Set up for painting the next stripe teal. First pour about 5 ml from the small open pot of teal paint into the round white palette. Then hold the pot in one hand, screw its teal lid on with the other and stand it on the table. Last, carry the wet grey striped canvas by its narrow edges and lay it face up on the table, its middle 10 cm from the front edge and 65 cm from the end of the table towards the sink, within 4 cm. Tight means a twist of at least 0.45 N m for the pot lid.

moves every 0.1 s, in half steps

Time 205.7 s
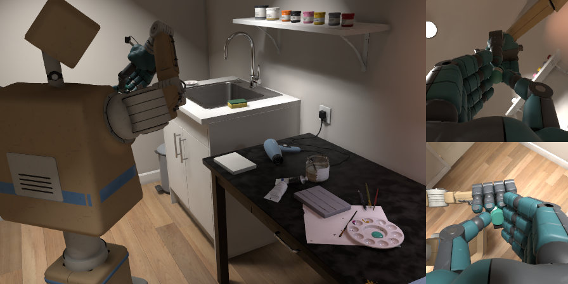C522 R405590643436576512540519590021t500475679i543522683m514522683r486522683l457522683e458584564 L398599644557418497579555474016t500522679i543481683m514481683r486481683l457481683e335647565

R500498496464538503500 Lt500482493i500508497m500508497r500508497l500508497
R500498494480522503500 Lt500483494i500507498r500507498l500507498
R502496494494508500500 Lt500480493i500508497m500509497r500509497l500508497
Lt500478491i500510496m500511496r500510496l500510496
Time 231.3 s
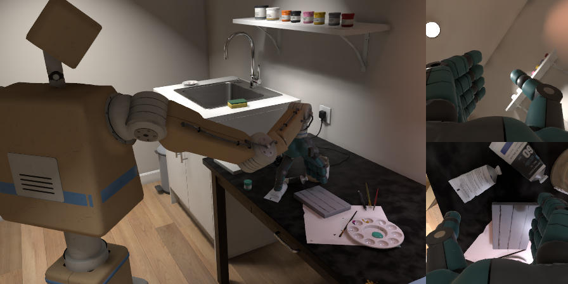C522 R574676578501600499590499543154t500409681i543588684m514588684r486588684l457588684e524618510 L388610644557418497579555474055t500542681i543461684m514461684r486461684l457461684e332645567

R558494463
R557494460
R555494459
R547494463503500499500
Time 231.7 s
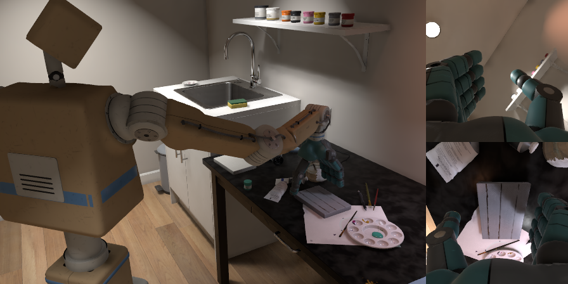C522 R587676570501600500590499543154t500409681i543588684m514588684r486588684l457588684e528612509 L388610644557418497579555474055t500542681i543461684m514461684r486461684l457461684e332645567

R538492470
R527494476
R516494483501502496500
R506494490
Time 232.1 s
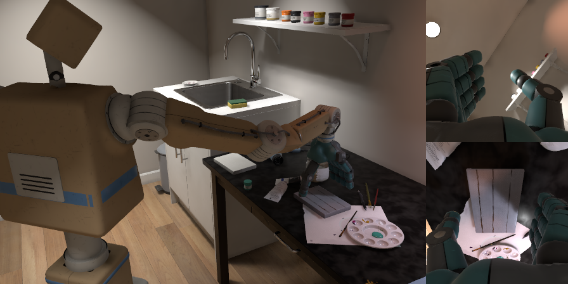C522 R593676565502600501590498543154t500409681i543588684m514588684r486588684l457588684e530608508 L388610644557418497579555474055t500542681i543461684m514461684r486461684l457461684e332645567

hold
hold
hold
R493502495
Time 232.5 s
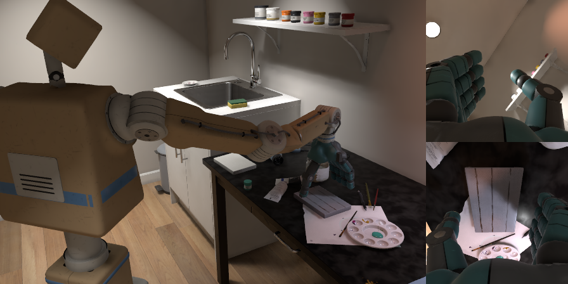C522 R594676566502600501590497543154t500409681i543588684m514588684r486588684l457588684e530608508 L388610644557418497579555474055t500542681i543461684m514461684r486461684l457461684e332645567

R493510495t500502500i500498500m500498500r500498500l500498500
R493522497t500501500i500499500m500499500r500499500l500499500
R491528496t500504501i500499500m500499500r500499500l500499500
R491532496500500500500t500501500i500501500m500501500r500501500l500501500
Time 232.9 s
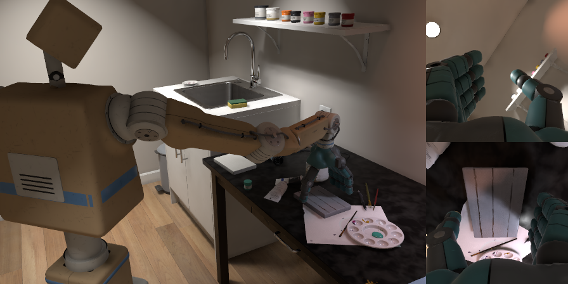C522 R593682565502600501590498543151t500411681i543587684m514587684r486587684l457587684e529609509 L388610644557418497579555474055t500542681i543461684m514461684r486461684l457461684e332645567

R493530497t500502501i500499500m500499500r500499500l500499500
R494526498t500500499
R495518496t500499500i500499500m500499500r500499500l500499500
R493510495t500504501i500499500m500499500r500499500l500499500
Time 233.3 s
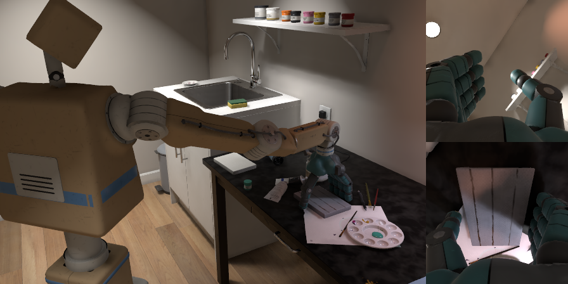C522 R593689565502600501590498543149t500411681i543586684m514586684r486586684l457586684e528609512 L388610644557418497579555474055t500542681i543461684m514461684r486461684l457461684e332645567

R493502497t500500499
Rt500501500
R493496495t500505501i500498500m500498500r500498500l500498500
Rt500510503i500496501m500496501r500496501l500496501
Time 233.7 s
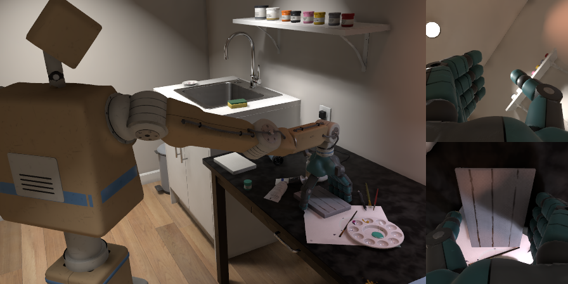C522 R593689566502600501590498543146t500413681i543584684m514584684r486584684l457584684e527608513 L388610644557418497579555474055t500542681i543461684m514461684r486461684l457461684e332645567

Rt500500499i500499499m500499499r500499499l500499499
Rt500504499i500495499m500495499r500495499l500495499
Rt500508498i500490499m500490499r500490499l500490499
Rt500510499i500489500m500489500r500489500l500489500
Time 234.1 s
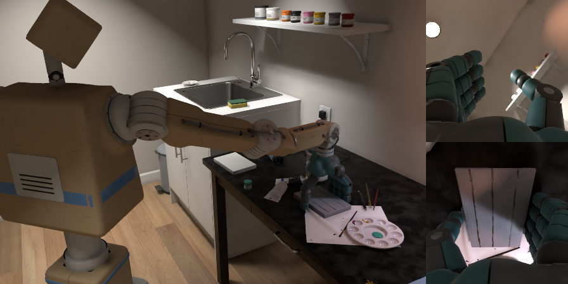C522 R593689566502600501590498543132t500419681i543576684m514576684r486576684l457576684e527608513 L388610644557418497579555474055t500542681i543461684m514461684r486461684l457461684e332645567

Rt500511500i500489500m500489500r500489500l500489500
Rt500504500i500495500m500495500r500495500l500495500
Rt500501500i500500499m500500499r500500499l500500499
Rt500505500i500498500m500498500r500498500l500498500
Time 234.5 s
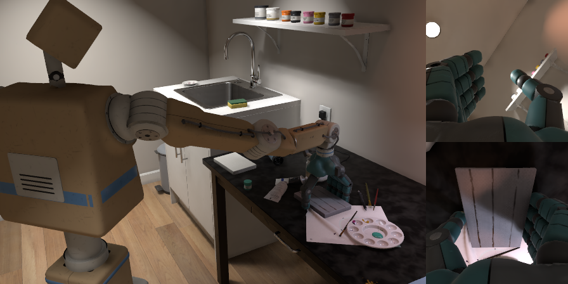C522 R593689566502600501590498543123t500423680i543571683m514571683r486571683l457571683e527609513 L388610644557418497579555474055t500542681i543461684m514461684r486461684l457461684e332645567

Rt500510502i500496501m500496501r500496501l500496501
Rt500514502i500494501m500494501r500494501l500494501
Ri500494501m500494501r500494501l500494501
hold
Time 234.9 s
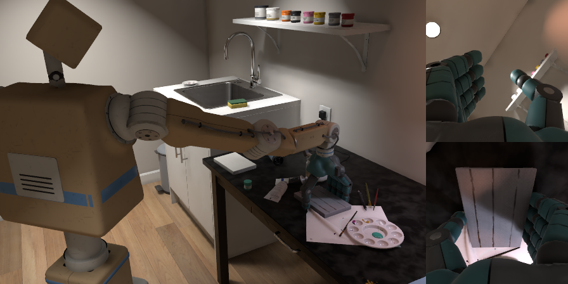C522 R593689566502600501590498543120t500425680i543570684m514570684r486570684l457570684e527609513 L388610644557418497579555474055t500542681i543461684m514461684r486461684l457461684e332645567

hold
hold
hold
R493486495
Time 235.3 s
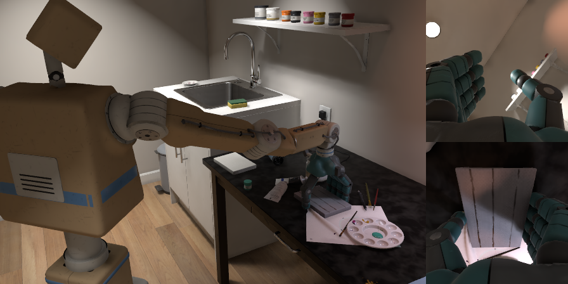C522 R593689566502600501590498543120t500425680i543570684m514570684r486570684l457570684e527608513 L388610644557418497579555474055t500542681i543461684m514461684r486461684l457461684e332645567

R493478495
R493470495
R493468495
R493470495
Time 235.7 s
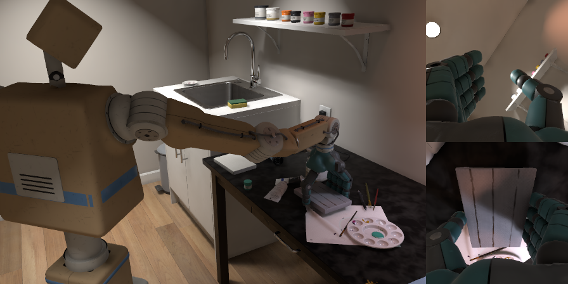C522 R593684566502600501590498543120t500425680i543570684m514570684r486570684l457570684e528610510 L388610644557418497579555474055t500542681i543461684m514461684r486461684l457461684e332645567

R493474495
hold
R495492496
hold
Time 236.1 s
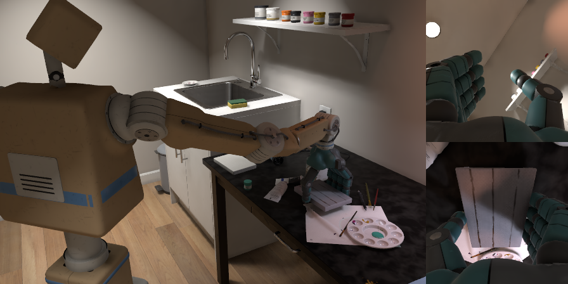C522 R593682565502600501590498543120t500425680i543570684m514570684r486570684l457570684e529610509 L388610644557418497579555474055t500542681i543461684m514461684r486461684l457461684e332645567

hold
hold
hold
R493492497
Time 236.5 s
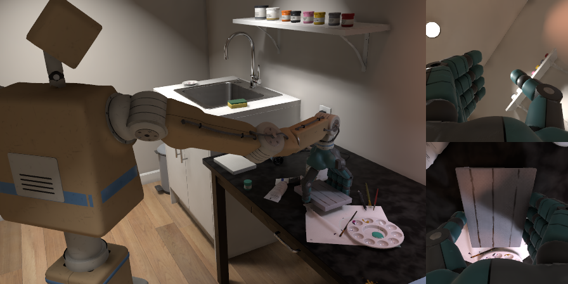C522 R593682565502600501590498543120t500425680i543570684m514570684r486570684l457570684e529609509 L388610644557418497579555474055t500542681i543461684m514461684r486461684l457461684e332645567

R491492496
hold
R493494495
hold
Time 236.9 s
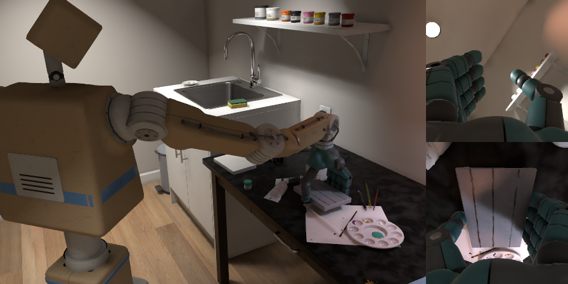C522 R592682565502600501590498543120t500425680i543570684m514570684r486570684l457570684e529610508 L388610644557418497579555474055t500542681i543461684m514461684r486461684l457461684e332645567

hold
R487494488
R475494481
R464496471
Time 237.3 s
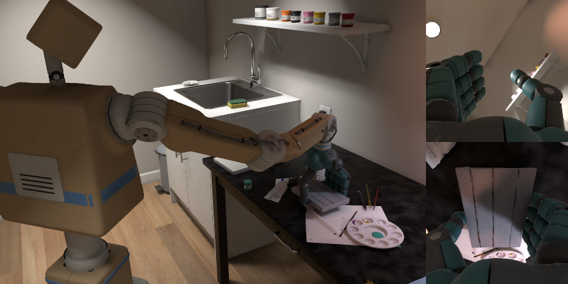C522 R589682563502600501590497543120t500425680i543570684m514570684r486570684l457570684e529614503 L388610644557418497579555474055t500542681i543461684m514461684r486461684l457461684e332645567

R457494463
R449494456
R443496454
R441498453
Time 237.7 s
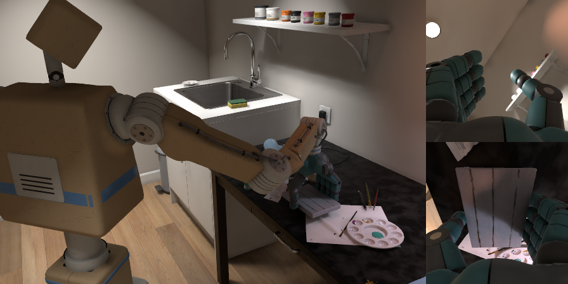C522 R578682554503600501590496543120t500425680i543570684m514570684r486570684l457570684e530621485 L388610644557418497579555474055t500542681i543461684m514461684r486461684l457461684e332645567

R444496456
R449500460
R458506466
R471514476
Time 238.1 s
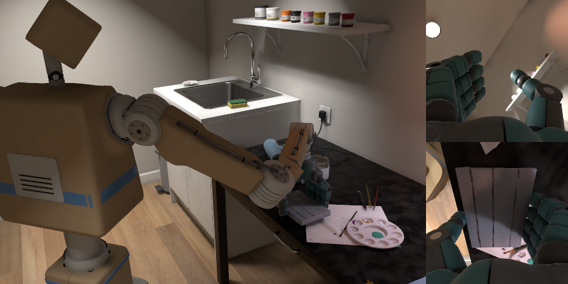C522 R568684546503600501590497543120t500425680i543570684m514570684r486570684l457570684e530624471 L388610644557418497579555474055t500542681i543461684m514461684r486461684l457461684e332645567

R483518484
R492520493
R497516497
R496510499
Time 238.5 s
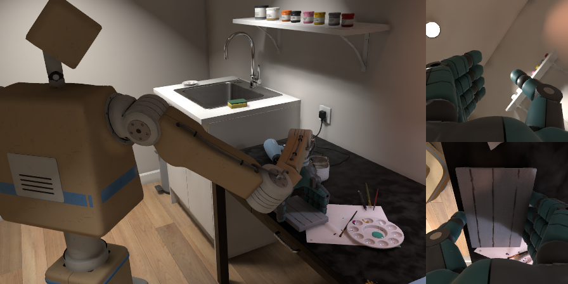C522 R567689545502600501590498543120t500425680i543570684m514570684r486570684l457570684e528626469 L388610644557418497579555474055t500542681i543461684m514461684r486461684l457461684e332645567

R496502499
R499498497
hold
hold
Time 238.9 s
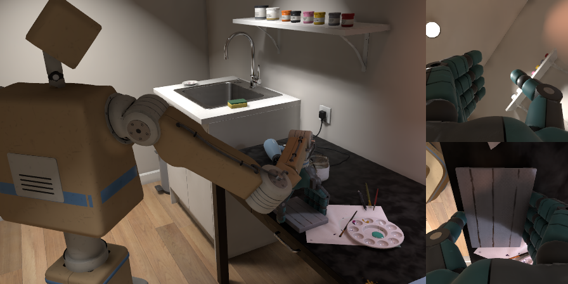C522 R567689545502600501590498543120t500425680i543570684m514570684r486570684l457570684e528626469 L388610644557418497579555474055t500542681i543461684m514461684r486461684l457461684e332645567

hold
hold
hold
R500496500
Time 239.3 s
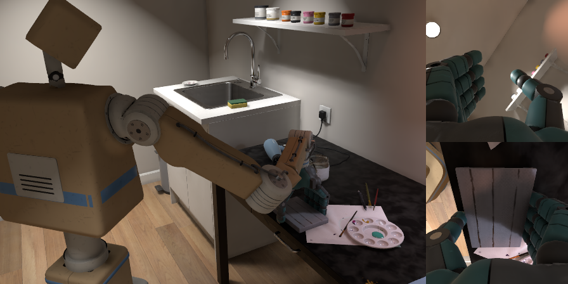C522 R567689545502600501590498543120t500425680i543570684m514570684r486570684l457570684e528626469 L388610644557418497579555474055t500542681i543461684m514461684r486461684l457461684e332645567

hold
hold
hold
hold
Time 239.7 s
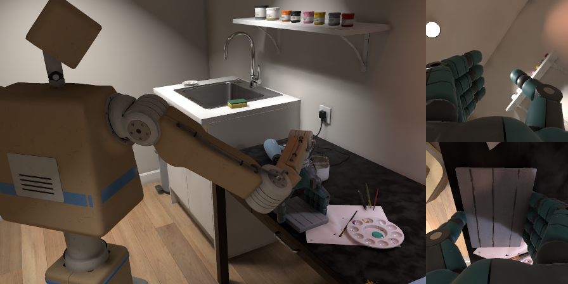C522 R567689545502600501590498543120t500425680i543570684m514570684r486570684l457570684e528626470 L388610644557418497579555474055t500542681i543461684m514461684r486461684l457461684e332645567

Rt500511502i500496501m500496501r500496501l500496501
Rt500502502i500502501m500502501r500502501l500502501
Rt500493500i500508500m500508500r500508500l500508500
Rt500490500i500509500m500509500r500509500l500509500
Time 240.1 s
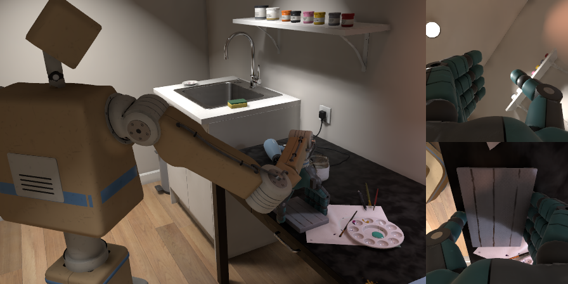C522 R567689545502600501590498543127t500422681i543575684m514575684r486575684l457575684e528626470 L388610644557418497579555474055t500542681i543461684m514461684r486461684l457461684e332645567

Rt500490499i500509499m500509499r500509499l500510499
Rt500494499l500506499
Rl500503500
Ri500501500m500501500r500501500l500501500
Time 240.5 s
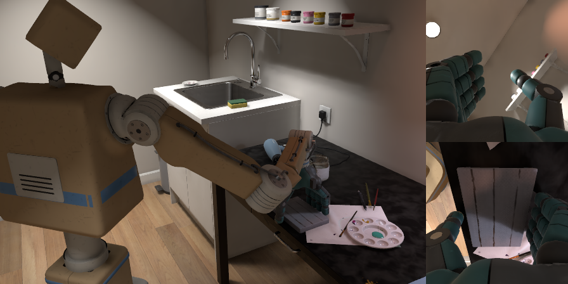C522 R567689545502600501590498543141t500415680i543582683m514582683r486582683l457582683e528626470 L388610644557418497579555474055t500542681i543461684m514461684r486461684l457461684e332645567

R499492497t500496500i500504500m500504500r500504500l500504500
R499484497i500503500m500503500r500503500l500503500
R496468499
R496450499
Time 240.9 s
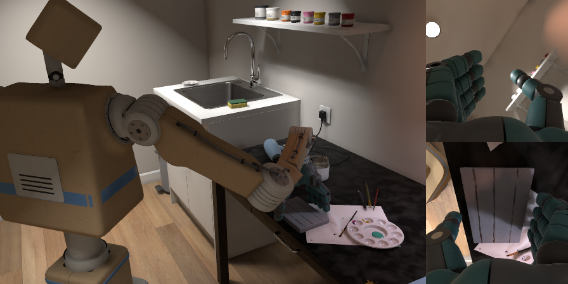C522 R567685545502600501590498543148t500412680i543585683m514585683r486585683l457585683e529625469 L388610644557418497579555474055t500542681i543461684m514461684r486461684l457461684e332645567

R502434501501500496500
R509422506506500491500
R514418508510500487500
R519418512511500483500
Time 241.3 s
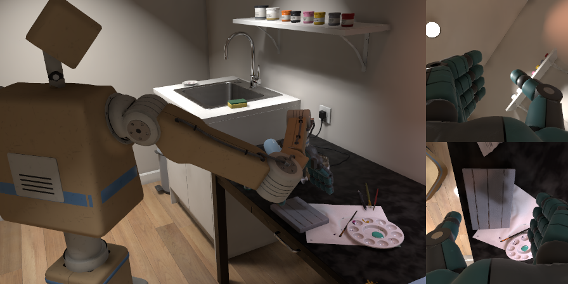C522 R570669547511599506590488543148t500411680i543585683m514585683r486585683l457585683e534616465 L388610644557418497579555474055t500542681i543461684m514461684r486461684l457461684e332645567

R519430512510500485500
R515446510510500487500
R509468504506500491500
R502484501
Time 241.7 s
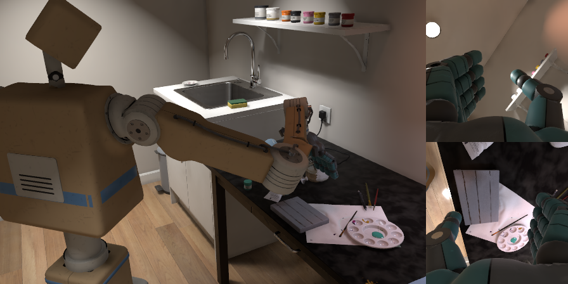C522 R573659549519598511588478542148t500411680i543585683m514585683r486585683l457585683e537608462 L388610644557418497579555474055t500542681i543461684m514461684r486461684l457461684e332645567

hold
hold
hold
hold
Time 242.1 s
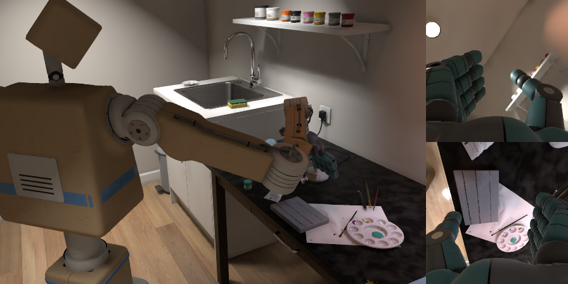C522 R573659549519598511588478542148t500411680i543585683m514585683r486585683l457585683e537608463 L388610644557418497579555474055t500542681i543461684m514461684r486461684l457461684e332645567

hold
hold
hold
hold
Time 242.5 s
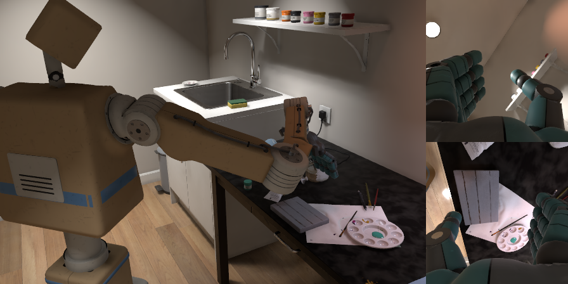C522 R573659549519598511588478542148t500411680i543585683m514585683r486585683l457585683e537608463 L388610644557418497579555474055t500542681i543461684m514461684r486461684l457461684e332645567

hold
hold
hold
hold
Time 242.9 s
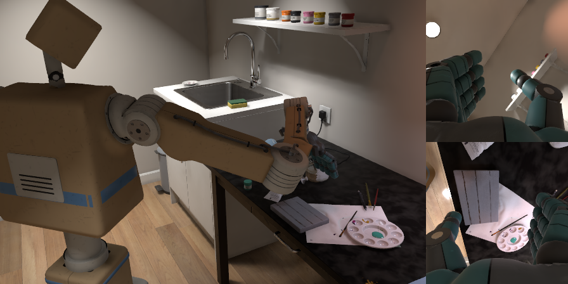C522 R573659549519598511588478542148t500411680i543585683m514585683r486585683l457585683e537608463 L388610644557418497579555474055t500542681i543461684m514461684r486461684l457461684e332645567

hold
hold
hold
hold
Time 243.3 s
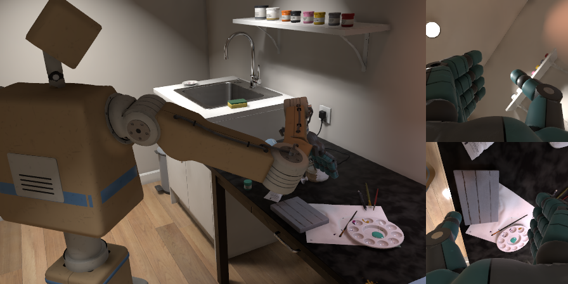C522 R573659549519598511588478542148t500411680i543585683m514585683r486585683l457585683e537608463 L388610644557418497579555474055t500542681i543461684m514461684r486461684l457461684e332645567

done
